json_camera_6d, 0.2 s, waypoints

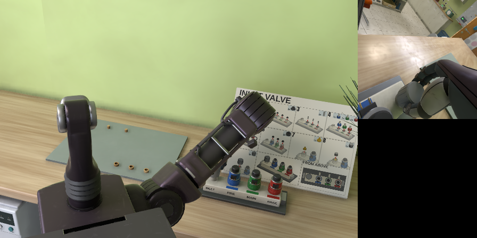R 113 155 1304, -5 86 51, -99 3 -16, 35, tips 13 14 105, 20 62 106, 5 62 106, -9 34 55, -18 33 50. Base. Camera 877, 5 -86 -51
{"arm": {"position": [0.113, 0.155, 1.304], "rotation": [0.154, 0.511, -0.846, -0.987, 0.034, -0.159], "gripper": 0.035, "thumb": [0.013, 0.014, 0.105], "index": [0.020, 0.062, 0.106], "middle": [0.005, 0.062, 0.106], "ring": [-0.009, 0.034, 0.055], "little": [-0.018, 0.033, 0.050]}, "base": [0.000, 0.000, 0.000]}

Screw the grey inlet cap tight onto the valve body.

{"arm": {"position": [0.113, 0.155, 1.304], "rotation": [-0.179, 0.494, -0.851, -0.983, -0.136, 0.128], "gripper": 0.018, "thumb": [0.014, 0.032, 0.100], "index": [0.019, 0.053, 0.103], "middle": [0.005, 0.054, 0.102], "ring": [-0.009, 0.034, 0.053], "little": [-0.018, 0.033, 0.048]}, "base": [0.000, 0.000, 0.000]}
